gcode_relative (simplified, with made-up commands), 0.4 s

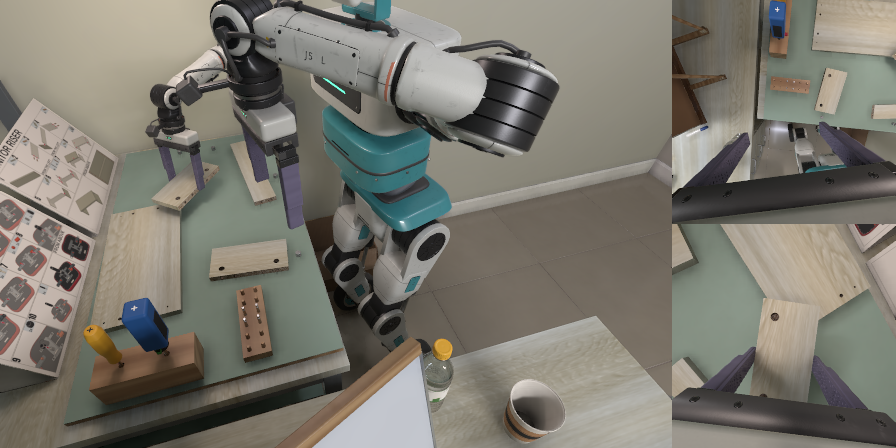R 483 -361 839, 12 9 -99, 59 -81 0, 100. L 382 220 1142, 0 0 -100, 0 -100 0, 128. Base. Camera 525 693 1534, -34 -64 -69, -87 50 -4

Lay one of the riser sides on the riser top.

T1 G91 G1 X69.7 Y89.0 Z3.8 A1.3 B-0.9 C24.1 S89.6
